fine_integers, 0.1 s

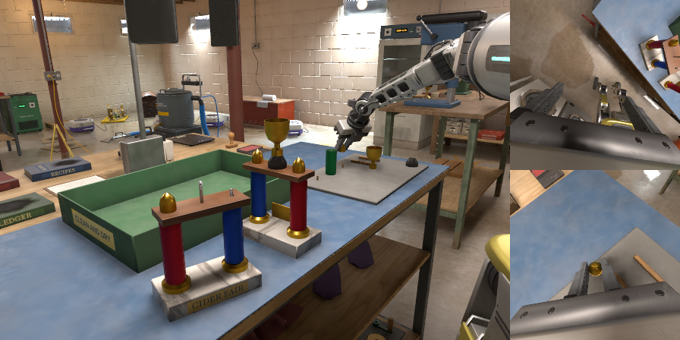R 271 -809 918, 32 -52 -79, -86 -52 -1, 23. L 395 288 1262, 0 0 -100, 0 -100 0, 110. Base. Camera 316 516 1245, 19 -93 -30, -98 -19 -3
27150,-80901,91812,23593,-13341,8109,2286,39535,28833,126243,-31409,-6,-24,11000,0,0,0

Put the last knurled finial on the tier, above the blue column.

28798,-77284,95410,24206,-12415,8282,42,39549,28874,126226,-31415,-6,-28,11000,4,12,4
